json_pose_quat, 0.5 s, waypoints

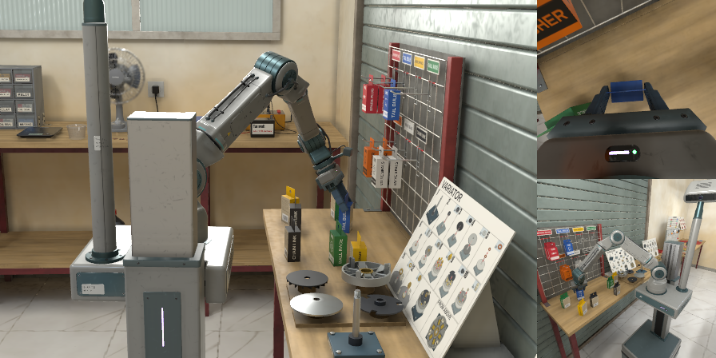R 471 -456 82, -14 -49 -86, -96 27 0, 63. Base. Camera -1588 -234 674, 97 1 -24, 1 -100 1
{"arm": {"position": [0.471, -0.456, 0.082], "rotation": [0.210, 0.581, -0.770, 0.158], "gripper": 0.063}, "base": [0.000, 0.000, 0.000]}

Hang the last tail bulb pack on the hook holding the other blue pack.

{"arm": {"position": [0.470, -0.456, 0.074], "rotation": [0.212, 0.581, -0.770, 0.156], "gripper": 0.057}}
